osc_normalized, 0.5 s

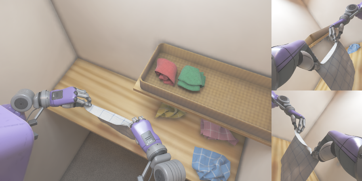R 435 -66 1042, 37 49 -79, 46 64 61, 0, tips 17 44 124, 22 54 127, 5 46 124, -12 47 122. L 438 139 1042, 36 -50 -79, -46 64 -61, 0, tips 12 -41 125, 17 -52 126, 3 -50 125, -13 -47 122. Base. Camera 232 -213 1748, 42 26 -87, 44 -90 -5

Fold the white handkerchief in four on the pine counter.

[0.000, 0.000, 0.000, 0.000, 0.000, 0.000, 0.99, 0.000, 0.000, 0.000, 0.000, 0.000, 0.000, 0.000, 0.000, 0.000, 0.000, 0.000, 0.000, 0.000, 0.000, 0.000, 0.000, 0.000, 0.000, 1.00, 0.000, 0.000, 0.000, 0.000, 0.000, 0.000, 0.000, 0.000, 0.000, 0.000, 0.000, 0.000, 0.000, 0.000, 0.000]
